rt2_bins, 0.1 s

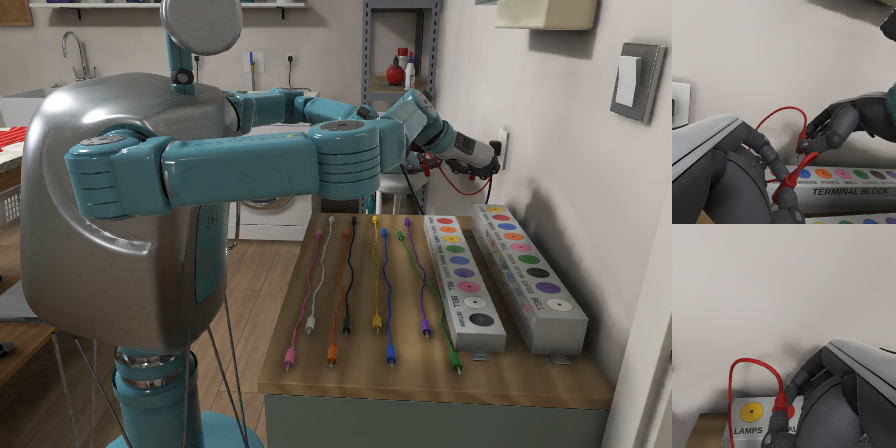R 656 154 151, 20 64 -74, 94 -34 -3, 2, tips 18 34 106, 18 57 108, 7 45 62. L 569 192 147, 23 -81 -54, -97 -14 -20, 1, tips 17 -34 106, 20 -56 108, 6 -44 64. Base. Camera 445 -842 436, -7 93 -37, 100 7 0

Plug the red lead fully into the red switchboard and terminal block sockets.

0 131 128 126 127 128 126 255 128 128 128 128 128 128 128 128 128 130 128 125 125 129 127 255 128 128 128 128 128 128 128 128 128 128 128 128
